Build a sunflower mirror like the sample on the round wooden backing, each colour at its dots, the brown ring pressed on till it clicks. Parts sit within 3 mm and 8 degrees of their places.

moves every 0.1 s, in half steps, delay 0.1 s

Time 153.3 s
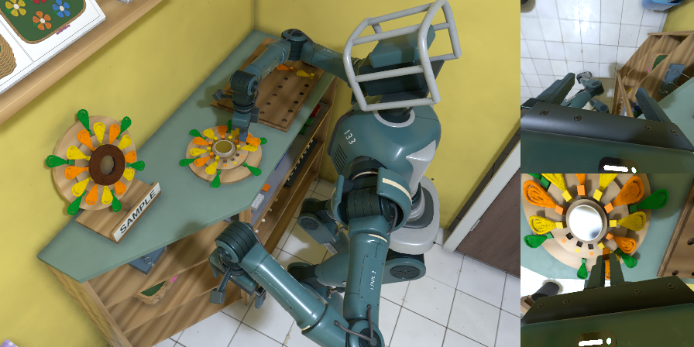C551 R491744478500600501525499597010e529701542 L492729349500600500420500560110e549706311

R492510481500514500500
R497504494
hold
hold
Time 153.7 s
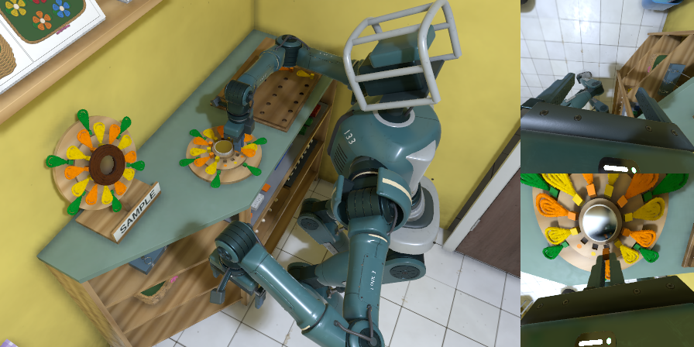C551 R489746472500600501538499592010e526701537 L492729349500600500420500560110e549706311

hold
R500508500
R500518500
R500520500
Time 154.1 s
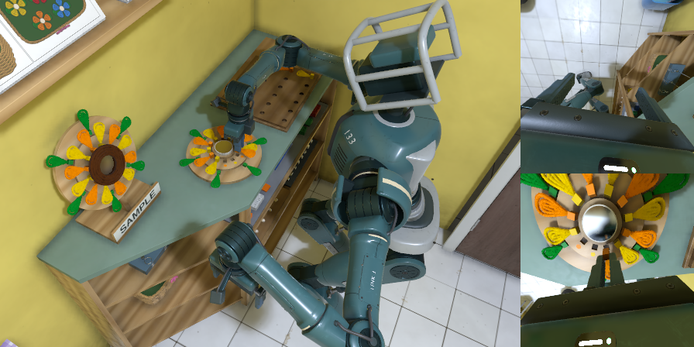C551 R489747472500600501538499592010e526702537 L492729349500600500420500560110e549706311

R500516500
R500512500
R500510500
R500510500
